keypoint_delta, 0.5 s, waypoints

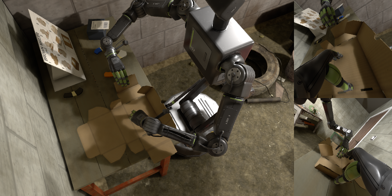R -153 1115 743, 23 85 -47, 37 -52 -77, 83, tips 15 -1 126, 21 95 127, 4 101 125, -12 100 121, -28 100 105. L -50 1180 518, 3 100 7, 64 4 -77, 96, tips 15 10 122, 21 -105 125, 4 -107 125, -12 -107 121, -28 -103 103. Base. Camera 1995, -2 87 49, 100 2 0

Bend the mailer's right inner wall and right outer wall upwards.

R518542463498504504502497496t500495498i500506498m500499501r500500500l500500500 L501514500501497507513503492t500498501i500499499m500507502r500500500l500499499 B500500500
